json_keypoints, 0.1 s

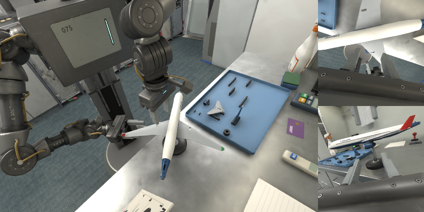R 424 -13 67, 74 66 16, 67 -74 0, 50. L 501 50 176, 0 0 -100, 31 -95 0, 50. Base. Camera 807 -120 574, -61 33 -72, 57 81 -11
{"right": {"points": [336.3, -92.3, 47.9, 401.2, 12.8, 66.6, 447.8, -39.1, 66.7]}, "left": {"points": [500.9, 50.0, 296.0, 512.0, 16.3, 176.1, 490.2, 83.2, 175.9]}, "base": [0.0, 0.0, 0.000]}

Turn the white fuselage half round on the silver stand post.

{"right": {"points": [335.5, -93.1, 47.8, 400.4, 11.9, 67.0, 447.0, -40.0, 67.0]}, "left": {"points": [506.7, 55.2, 300.8, 530.8, 29.1, 180.9, 483.2, 80.9, 180.8]}}
